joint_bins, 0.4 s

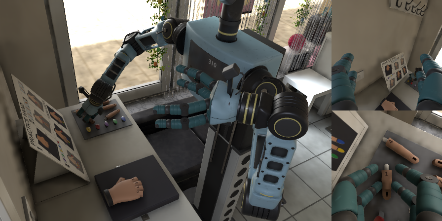R joints 15 61 -42 113 -154 90 19, 417 -388 932, 20 -45 -87, -92 -40 0, 29, tips 19 -22 131, 19 22 131, -19 16 131, -19 -16 131. L joints 39 33 28 129 -86 91 -86, 411 230 1452, 61 -79 -10, -78 -62 11, 112, tips 19 66 131, 19 -66 131, -19 -66 131, -19 66 131. Torso joints 841. Base. Camera 695 618 1804, -44 -63 -63, -85 53 6

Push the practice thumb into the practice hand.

131 135 134 140 137 138 127 66 128 128 128 128 128 128 128 128 128 128 128 128 128 128 128 128 128 128 128 255 128 128 128 128 128 128 128 128 128 128 128 128 128 128 128 128
